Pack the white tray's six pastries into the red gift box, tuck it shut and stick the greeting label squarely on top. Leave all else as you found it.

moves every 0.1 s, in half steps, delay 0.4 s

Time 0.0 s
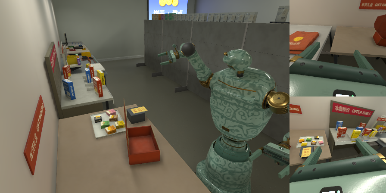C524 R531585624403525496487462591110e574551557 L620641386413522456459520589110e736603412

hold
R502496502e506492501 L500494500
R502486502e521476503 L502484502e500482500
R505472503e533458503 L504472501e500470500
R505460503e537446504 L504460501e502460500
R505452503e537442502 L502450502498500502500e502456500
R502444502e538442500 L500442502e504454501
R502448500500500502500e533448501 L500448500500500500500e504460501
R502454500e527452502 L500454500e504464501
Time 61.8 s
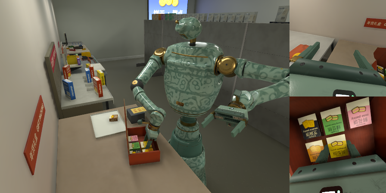C524 R500680469466594495483500599059e487608533 L567597390426523436439520577110e675567445

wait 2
R500486500
R501470504
R498448512
R496432529
R490426554
R486436579
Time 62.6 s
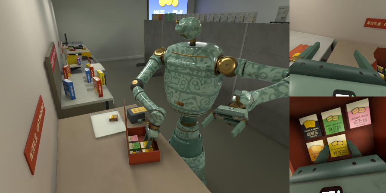C524 R500678469466594494483500599059e487608533 L567597390426523436439520577110e675567445

R481456600500502502500
R481476610501504504500
R480492617503504504500
R476498617503504504500
R467500614503504506500
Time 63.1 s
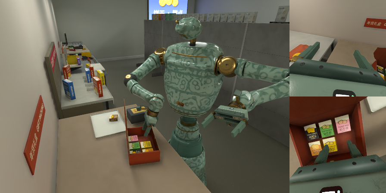C524 R498662481466594493483501599059e475601540 L567597390426522436439520577110e675567445

R459500612501504506500
R445500604501504504500
R432498596501504504500
R418496586501504504500
R410498575501502504500
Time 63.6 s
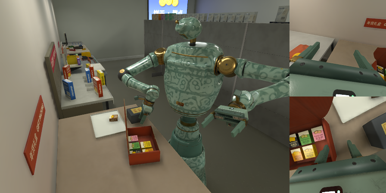C524 R491660510461592494486500599059e463597561 L567597390426522436439520577110e675567445

R405500565501502506500
R400502560501504506505
R398512559501504506500
R402522558499502504510
R412534558499502504500
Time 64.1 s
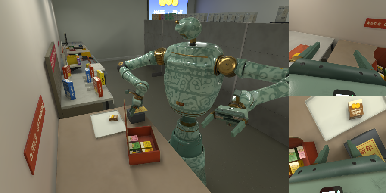C524 R472659533458591495488500599059e458590591 L567597390426522436439520577110e675567445

R426538556499502504503
R448532543499502504500
R470520525
R487510510500500502500
hold
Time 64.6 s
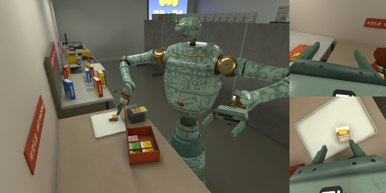C524 R447665548455589496491500600075e461583612 L567597390426523436439520577110e675567445

hold
R502498500
hold
hold
hold
